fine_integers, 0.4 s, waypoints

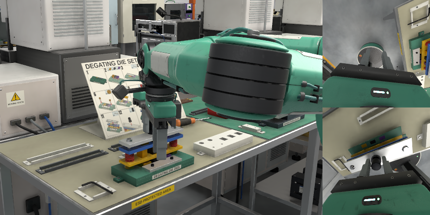R 605 86 133, 0 1 -100, -53 -84 0, 35. L 452 354 180, 0 0 -100, 61 -79 0, 35. Base. Camera 74 1137 522, 42 -87 -27, -90 -43 1
60507,8551,13341,-30112,8728,69,3528,45216,35409,17992,-29744,-10076,-22,3530,0,0,0

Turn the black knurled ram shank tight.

60536,8569,13288,-31112,-3751,29,3528,45224,35427,17979,-29750,-10077,-17,3530,2,-3,3
